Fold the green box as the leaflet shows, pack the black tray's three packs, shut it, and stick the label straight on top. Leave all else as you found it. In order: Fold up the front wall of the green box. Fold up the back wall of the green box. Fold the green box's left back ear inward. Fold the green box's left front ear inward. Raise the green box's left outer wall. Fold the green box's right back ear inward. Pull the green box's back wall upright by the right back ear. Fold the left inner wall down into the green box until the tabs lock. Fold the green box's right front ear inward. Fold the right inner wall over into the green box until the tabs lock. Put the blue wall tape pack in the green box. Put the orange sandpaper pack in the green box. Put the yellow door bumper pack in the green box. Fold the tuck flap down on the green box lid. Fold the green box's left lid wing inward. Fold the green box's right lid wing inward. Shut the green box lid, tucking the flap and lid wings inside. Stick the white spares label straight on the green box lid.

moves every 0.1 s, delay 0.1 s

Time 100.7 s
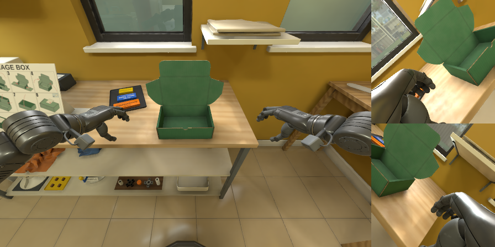C545 R573593333486593535466463586066t515506624i521587625m504588625r487588622l472590609e634568234 L440592335514593534464537414067t514494624i521413625m504412625r487412622l473410609e368583248 E500535

B516542460
B520551451
R498499502 B522557445
B524560441
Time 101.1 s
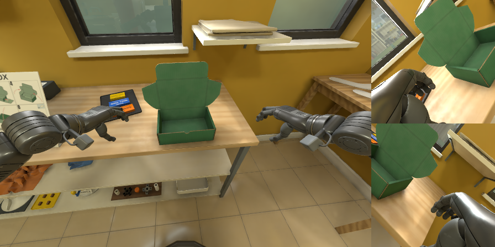C545 R573593333486593535466463586066t515506624i521587625m504588625r487588622l472590609e636568234 L440593335514593534464537414067t514494624i521413625m504412625r487412622l473410609e370583247 E500535

B523559442
L501499500 B522555446
B519548453
B515538462
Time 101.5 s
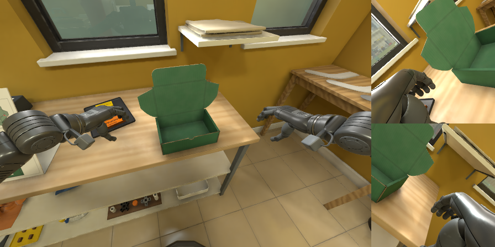C545 R574592333487593535466463586066t515506624i521587625m504588625r487588622l472590609e637568233 L441593335515593534464537414067t514494624i521413625m504412625r487412622l473410609e371583247 E500535

B509525475
B504512488
hold
hold
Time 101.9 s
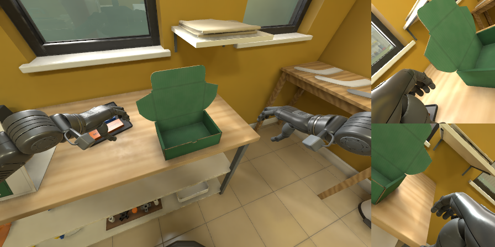C546 R575593333487593535466463586066t515506624i521587625m504588625r487588622l472590609e637567232 L442593334515593534464537414067t514494624i521413625m504412625r487412622l473410609e371583247 E500535

hold
hold
hold
hold
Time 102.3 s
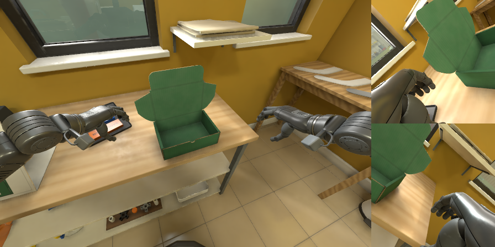C545 R574593333486593535466463586066t515506624i521587625m504588625r487588622l472590609e636568233 L441593335514593534464537414067t514494624i521413625m504412625r487412622l473410609e370583247 E500535

hold
hold
L482500517495487499500t501504500i500495500m500495500r500495500l500498500
L463501535491473498500t501509500i500491500m500491500r500490500l500494498
L453502546488466498500
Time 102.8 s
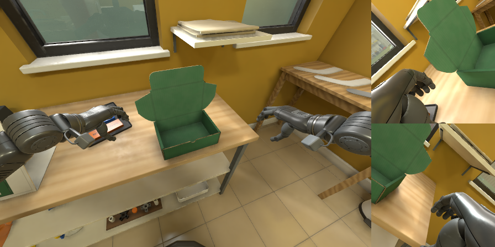C545 R574593333486593535466463586066t515506624i521587625m504588625r487588622l472590609e636568234 L436593339512594531474533409071t515496624i521410625m504410626r487410622l473409608e372585252 E500535

L451502547487465498500i500495500l499495498
L452501546487464498500
L453502544488465499500
L457507540490468500500
